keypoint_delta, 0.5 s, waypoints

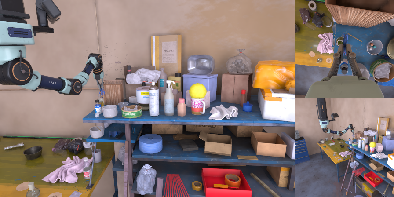R -363 264 1472, 1 93 36, 100 -2 2, 7. Base. Camera 1703, -1 24 97, 100 4 0

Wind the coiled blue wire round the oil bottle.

R438516493530501501520495505 B500500500
